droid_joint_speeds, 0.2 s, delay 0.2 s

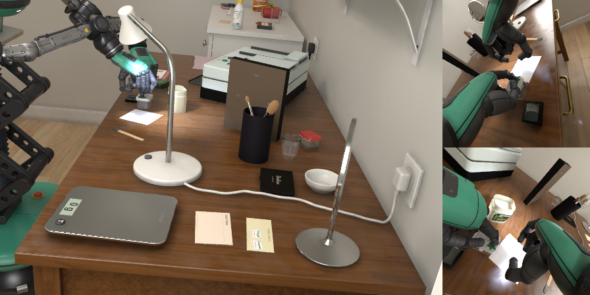R joints 35 46 -46 118 19 -76 62, 504 -156 60, 6 7 -100, 99 -13 5, 19, tips 17 23 107, 17 71 108, 6 43 74, -10 40 66, -21 39 60. L joints 47 24 -55 96 52 -57 -10, 492 -51 38, 3 -10 -99, -48 87 -11, 0, tips 33 -78 94, 29 -110 121, 6 -40 64, -10 -38 59, -22 -37 55. Torso joints 227. Base. Camera 703 -1548 529, 4 91 -41, 100 0 9

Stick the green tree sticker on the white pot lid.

[0.00, 0.00, 0.00, 0.01, -0.01, -0.01, 0.00, 0.80, 0.000, 0.000, 0.000, 0.000, 0.000, 0.000, 0.000, 0.000, 0.000, 0.000, 0.000, 0.000, 0.000, 0.000, 0.000, 0.01, 0.02, 0.02, 0.05, 0.01, -0.04, 0.02, 1.00, 0.000, 0.000, 0.000, 0.000, 0.000, 0.000, 0.000, 0.000, 0.000, 0.000, 0.000, 0.000, 0.000, 0.000, 0.000, 0.000, 0.000, 0.000, 0.00]
